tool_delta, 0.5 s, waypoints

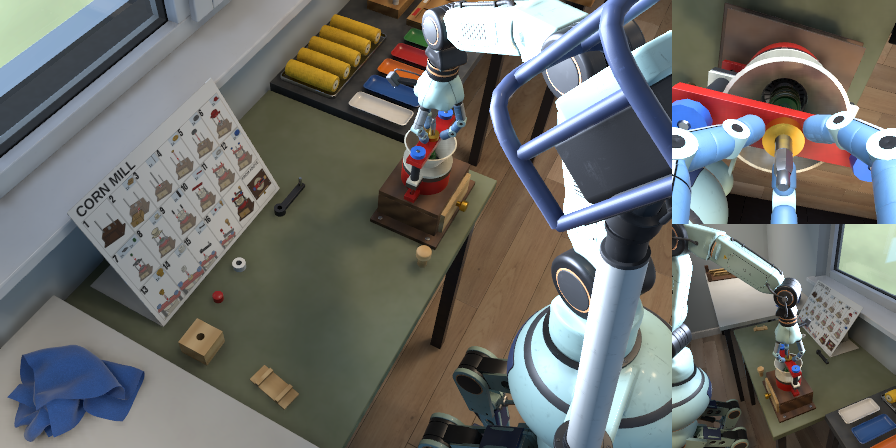R 199 969 1013, 0 100 0, 71 0 70, 31, tips 0 -24 146, 20 12 146, -20 11 145. Base. Camera 1190, 0 78 62, 100 0 0

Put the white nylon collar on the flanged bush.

R503473455501499500503t500499501i501501501m499501500 B500500500
